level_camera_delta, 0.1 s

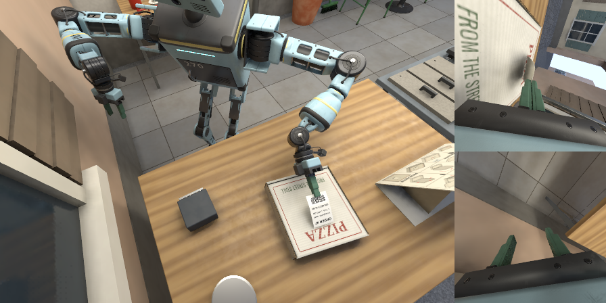R -521 674 615, -7 98 -21, 94 -1 -33, 60. L 282 712 249, 24 38 -89, 11 -92 -37, 0. Base. Camera 835, -4 86 52, 100 4 0

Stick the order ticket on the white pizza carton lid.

R500500500 L498520506509500502501 B500500500
